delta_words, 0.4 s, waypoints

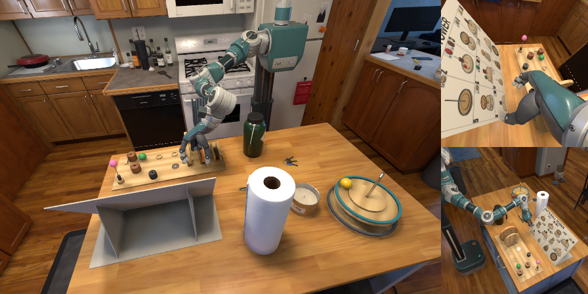R -103 476 508, 3 89 -45, -93 19 33, 72, tips 15 3 124, 24 90 125, 6 90 126, -10 40 66, -21 39 59. Base. Camera 667, -2 64 77, 100 4 0

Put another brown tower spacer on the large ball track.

R left 133 down 24 away 77 tipnear 1 cw 12 tipleft 3t500501500i500500500m500500500r500500500l501500499 B500500500
